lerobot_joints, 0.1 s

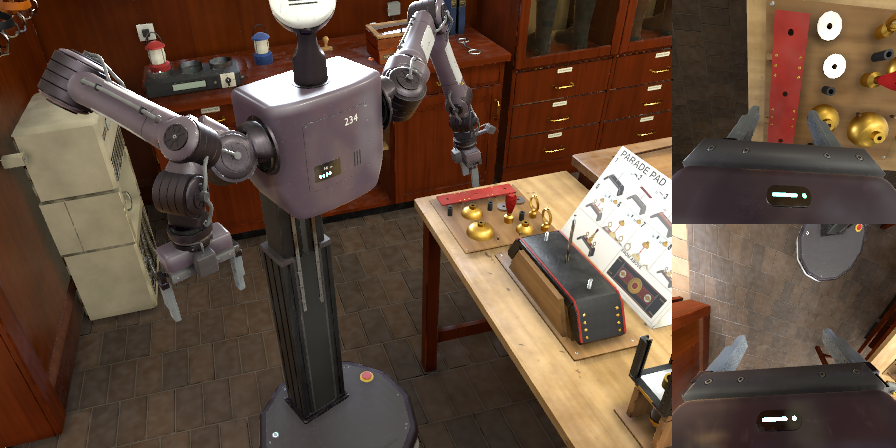R joints 28 136 -15 133 -73 42 122, 283 -393 408, 0 0 -100, 0 100 0, 110. L joints 56 130 -137 96 -6 10 -55, -65 638 82, 7 16 -98, 91 -41 0, 70. Torso joints 834. Base. Camera 1049 -622 1061, -69 45 -57, 59 81 -7
{"right_j1.pos": 27.8, "right_j2.pos": 135.9, "right_j3.pos": -14.9, "right_j4.pos": 133.3, "right_j5.pos": -72.6, "right_j6.pos": 41.6, "right_j7.pos": 122.3, "right_grip.pos": 100, "left_j1.pos": 55.7, "left_j2.pos": 130.4, "left_j3.pos": -136.9, "left_j4.pos": 96.2, "left_j5.pos": -6.2, "left_j6.pos": 9.9, "left_j7.pos": -55.4, "left_grip.pos": 63, "t1.pos": 834.5, "forward.pos": 0.0, "left.pos": 0.0, "turn_left.pos": 0.0}

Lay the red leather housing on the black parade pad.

{"right_j1.pos": 27.8, "right_j2.pos": 135.9, "right_j3.pos": -14.9, "right_j4.pos": 133.3, "right_j5.pos": -72.6, "right_j6.pos": 41.6, "right_j7.pos": 122.3, "right_grip.pos": 100, "left_j1.pos": 56.0, "left_j2.pos": 130.1, "left_j3.pos": -137.3, "left_j4.pos": 96.0, "left_j5.pos": -6.1, "left_j6.pos": 9.7, "left_j7.pos": -55.4, "left_grip.pos": 63, "t1.pos": 834.4, "forward.pos": 0.0, "left.pos": 0.1, "turn_left.pos": 0.0}
